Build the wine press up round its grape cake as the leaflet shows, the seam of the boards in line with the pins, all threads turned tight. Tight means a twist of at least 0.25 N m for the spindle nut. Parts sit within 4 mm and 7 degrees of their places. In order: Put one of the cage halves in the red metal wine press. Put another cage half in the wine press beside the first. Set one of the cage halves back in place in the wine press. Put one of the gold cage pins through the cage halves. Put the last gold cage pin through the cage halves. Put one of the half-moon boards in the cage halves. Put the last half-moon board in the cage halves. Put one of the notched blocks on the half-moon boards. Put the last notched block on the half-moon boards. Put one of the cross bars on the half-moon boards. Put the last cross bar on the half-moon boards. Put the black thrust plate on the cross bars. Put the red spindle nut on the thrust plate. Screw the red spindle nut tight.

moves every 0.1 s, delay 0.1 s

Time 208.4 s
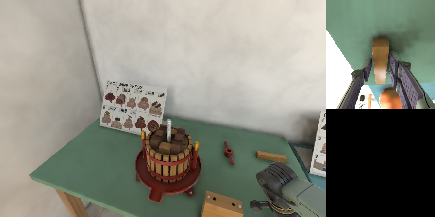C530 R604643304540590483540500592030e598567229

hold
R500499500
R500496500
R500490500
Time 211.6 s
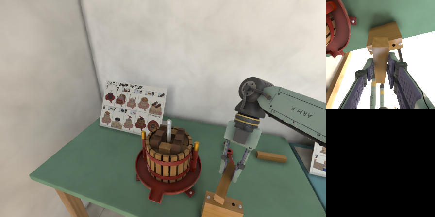C530 R554596329473590466578500437025e590543262

R474484514500531500500e505509496
R473484514500531501500e505509496
R472484515500531501500e503506497
R470482517500532500500e503507499
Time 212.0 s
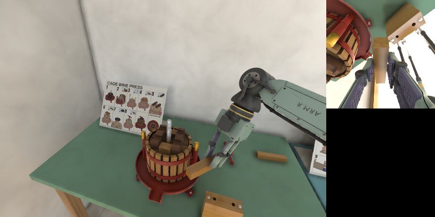C530 R542589335460590482541500409025e592547261

R468481518500532500500e503508503
R467480518500531501500e500503506
R464479520500529501500e498502513
R464481520501525500500e495497517
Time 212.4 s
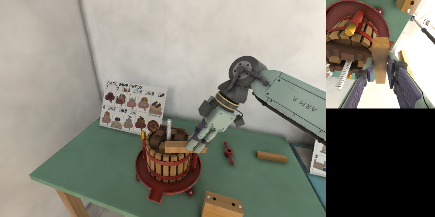C530 R528581343456590502494499400025e593548262

R467484518500519500500e491487515
R474489514500512501500e490484511
R482498511501506501500e493491509
R491509509501502500500e498500507
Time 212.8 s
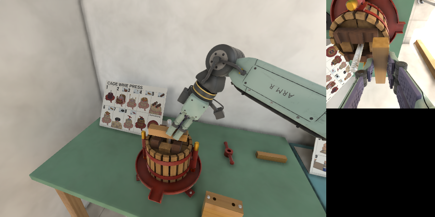C530 R514575351458590513470500405025e589544269

R499518512
R504521516
R505517516
R504511512
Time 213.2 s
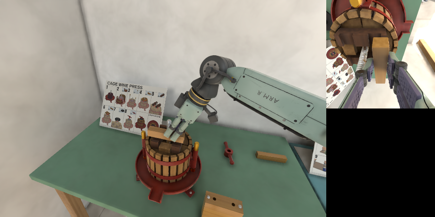C530 R514582356458590514469500405025e588546274

R502505505
hold
hold
hold
R500501499503501499500
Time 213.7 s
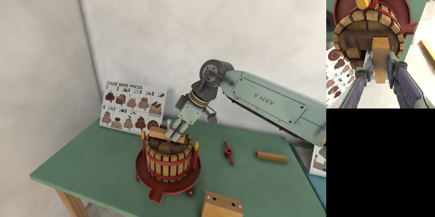C530 R515584359458590514469500405025e588547275

R500502499507501498500
R500503498508500498500
R500504498508500498500
R500503499507500498500
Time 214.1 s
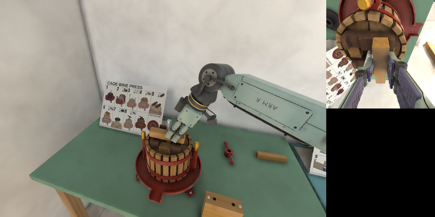C530 R515585358461589521468509406025e589546272

R499502498505500498500
R499502499
R500502499
R500501499
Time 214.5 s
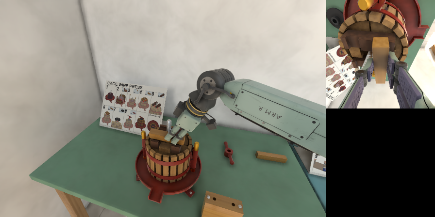C530 R514587358463589528469517407025e590546268

R500500498
R500500499497500501500
R500501501493500503500
R500501502491500503500
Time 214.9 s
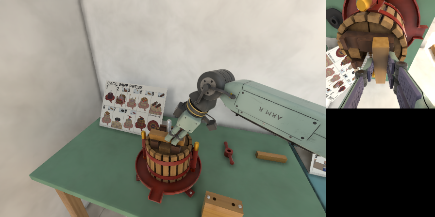C530 R515587357463589527468515406025e590546269

R501501502492499503500
R501502502493499502500
R501503502495500501500
R500504502
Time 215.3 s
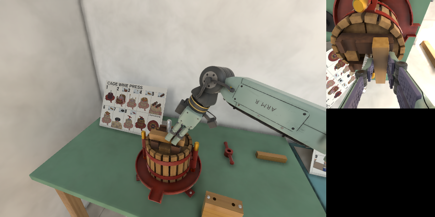C530 R515588358458590515469502405025e589548274

R500504501
hold
hold
R500500500500500500514
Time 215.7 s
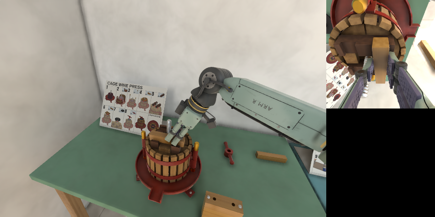C530 R515589358458590514469500405025e589548275

hold
hold
hold
hold
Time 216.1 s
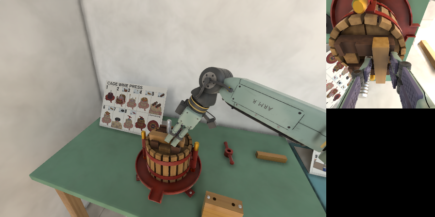C530 R515589358458590514469500405039e589548275

hold
R501499500
R502495500
R504489499
R506481497
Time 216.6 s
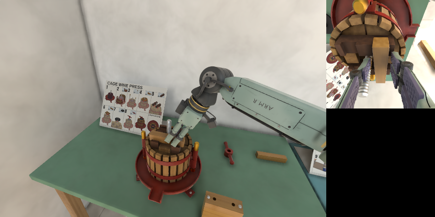C530 R515588358458590514469500405040e589548275

R508477496
R509481494
R512489495499500500513e503502494
R521499499
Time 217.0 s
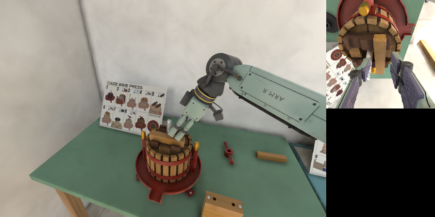C530 R519580357458590514469500405040e589545272

R532508505
R543515510499500497500
R548519514498499493500
R550522516497499491500
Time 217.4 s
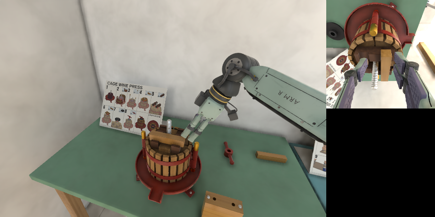C530 R532582358460591513469499405053e591549270

R550523517497499489500
R550523517497499487500
R551523517496499485500
R551523518495499484500
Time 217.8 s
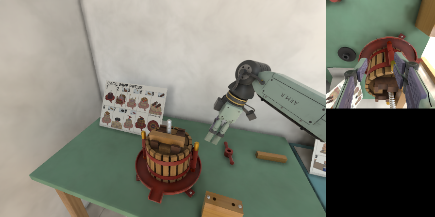C530 R555592365474596508470499405053e590550274

R552523518496499483500
R553524518496499482500
R551523518496499482500
R551523518496499482500
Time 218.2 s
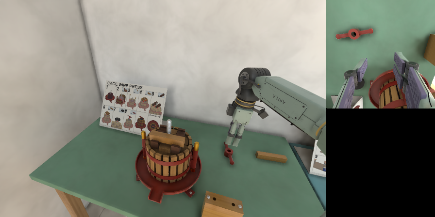C530 R577602373497600500472499404053e586550283

R551522518496498482500
R553523519496498483500
R550522518497499484500
R551523518498499485500
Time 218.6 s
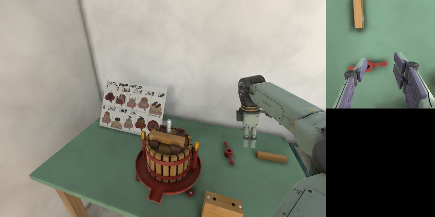C530 R600613380521598493474499404053e581554295

R550522519498499487500
R544519516498499490500
R535516514499499492500
R525511510500499494500
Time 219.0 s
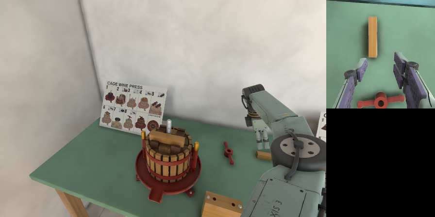C530 R619621387536593489474498403053e574564307

R515506507
R507502504501499498500
R502501502
hold
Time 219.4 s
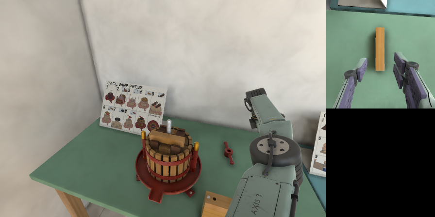C530 R629626390542590489475499403053e570569313

hold
R502506500
R504513499
R506522499
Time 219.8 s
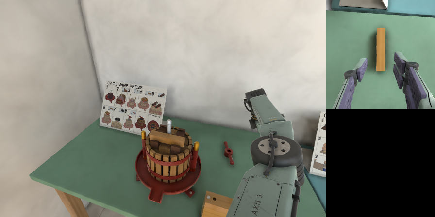C530 R629626390542590489476500403053e570570313

R509528498
R508528498
R507524498500500500491
R505518499
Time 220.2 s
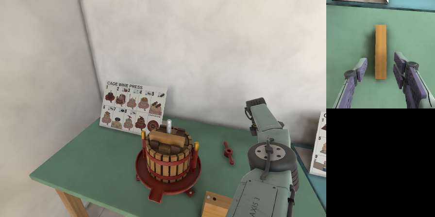C530 R633637389542590489475500403053e570576313

R503513499
R502506500
R501502500
hold
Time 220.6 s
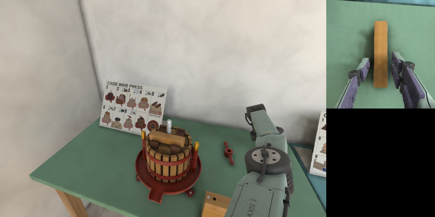C530 R634643389542590489475500403044e570580314

R500500500501500500460
R500500500500500500460
R500500500500500500460
R499500501500500500460
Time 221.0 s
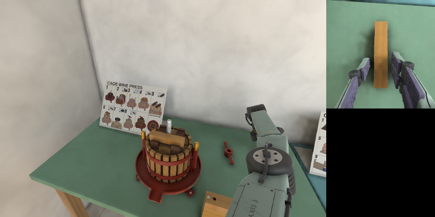C530 R634643389542590490475500403042e570580314

hold
hold
hold
hold
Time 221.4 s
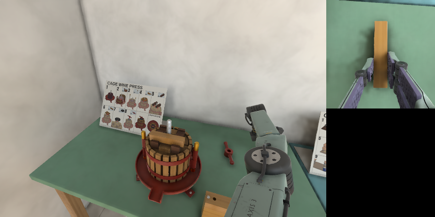C530 R634643389542590489476500403026e570580314

hold
R500496500
R500490500
R500483500
R500478500
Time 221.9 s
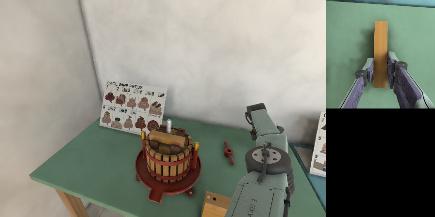C530 R634641389542590489475500403025e570579314

R500481500
R500487499
R500494500
hold
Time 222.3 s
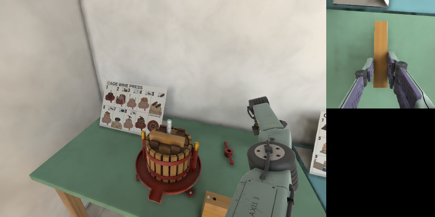C530 R634634389542590489476500403025e570575314

hold
R495498502500498499500
R489494503500495499500
R480489505500491500500
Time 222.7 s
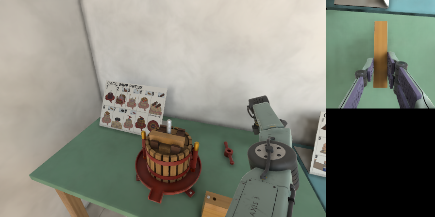C530 R633633389543590490477500403025e571574313

R472486508500485501500
R464483510500478501500
R459480511500472501500
R459480511500468501500
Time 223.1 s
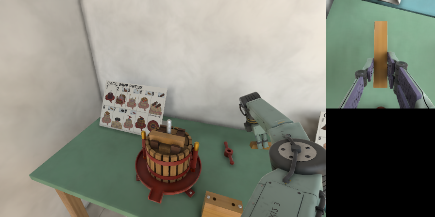C530 R624628392544590497494500400025e577564304

R462482511500468501500
R465484510500468501500
R465483510500467500500
R467484508500467500500
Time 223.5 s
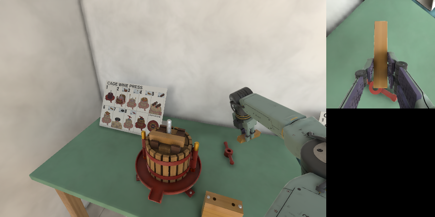C530 R605619397539590520546500411025e582556295

R468484506500467501500
R470485504500468501500
R470486503500468500500
R469486502500468500500
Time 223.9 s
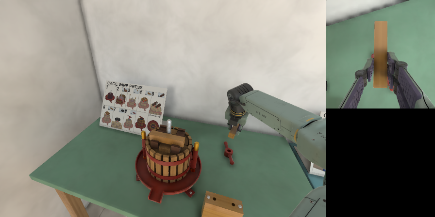C530 R590612400525590537583500444025e585553288

R469485501500467501500
R470485499500468501500
R471486497500468500500
R469486496500467500500
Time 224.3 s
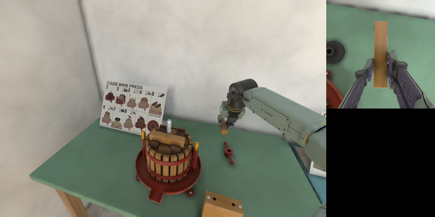C530 R576606400504590544600500491025e588556284

R469485495500468500500
R468484493500467500500
R467484491499467500500
R466484488499467500500
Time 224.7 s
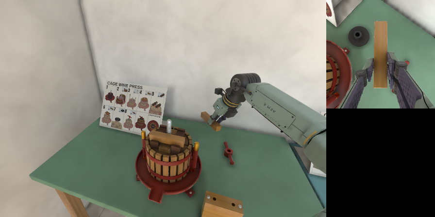C530 R563599398483590541592499540025e589559285

R464483486500467500500
R462482484500468501500
R461481481499469501500
R461482480499472500500
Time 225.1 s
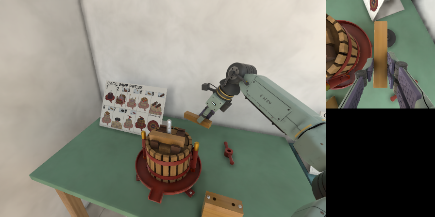C530 R547592392466590528562500578025e587561290

R464485480500478500500
R468488482500486500500
R474491484499494500500
R472494480499497500500
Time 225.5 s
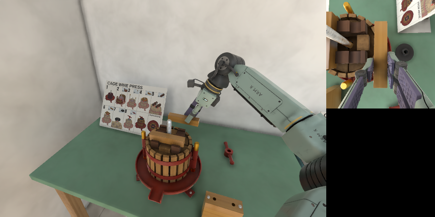C530 R531585383459590515533499594025e584560293

R472497476
R480501480
R490503486
R497503494
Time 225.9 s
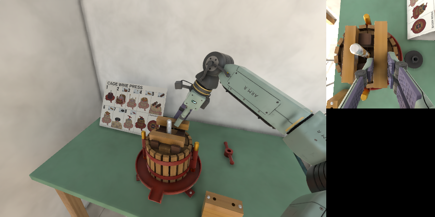C530 R520583374459590513530500595025e585558291

hold
hold
hold
R500502501497500501500
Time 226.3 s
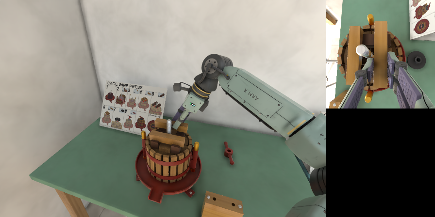C530 R519584373458590513530500595025e586558290

R500504501493500502500
R500505502492500502500
R500504502492500502500
R500504501493500502500
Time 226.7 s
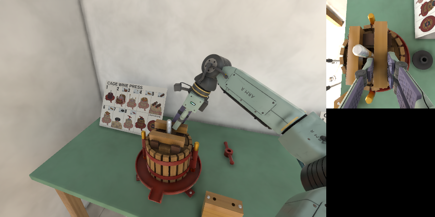C530 R519586373456590504530510595025e584559293

R500504501495500502500
R501503501
hold
R500500501
